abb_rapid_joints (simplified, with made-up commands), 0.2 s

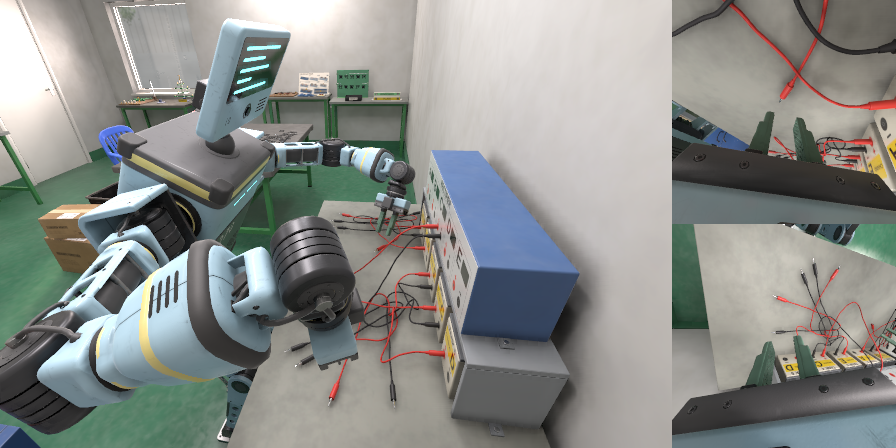R joints 133 73 -81 91 113 -103 3, 475 -429 1066, 3 34 -94, -38 88 30, 28. L joints 111 41 -86 76 116 -85 -88, 551 200 875, -26 -46 -85, 86 -51 1, 28. Torso joints 377. Base. Camera 529 -728 1444, -13 85 -51, 99 14 -3
T_ROB_R: MoveAbsJ [133.2,73.0,-81.1,90.6,113.0,-103.1,2.5], v10, fine, tool0;
T_ROB_R: g_MoveTo 27.7;
T_ROB_L: MoveAbsJ [110.5,41.1,-85.6,76.5,115.8,-84.7,-87.9], v10, fine, tool0;
T_ROB_L: g_MoveTo 28.4;
Set_torso [377.1];
Set_base [0.0,0.0,0.0];

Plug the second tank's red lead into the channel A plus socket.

T_ROB_R: MoveAbsJ [133.3,73.0,-81.1,90.7,113.0,-103.1,2.6], v10, fine, tool0;
T_ROB_L: MoveAbsJ [109.5,39.3,-85.7,74.9,114.8,-86.5,-92.7], v80, fine, tool0;
Set_base [0.1,0.0,0.0];
